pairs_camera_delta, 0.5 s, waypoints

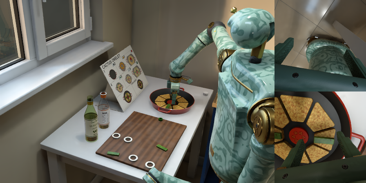R 213 45 1731, -4 88 47, -7 47 -88, 70. L 55 495 1119, -4 89 46, 4 -46 89, 110. Base. Camera 1662, 4 -89 -46

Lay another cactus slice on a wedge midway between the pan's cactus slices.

R: position x=-42 y=+83 z=-165 rotation rx=+1.0 ry=-23.6 rz=-12.3 | L: position x=+0 y=+0 z=+0 | base forward=+0 left=+0 turn_left=+0.0
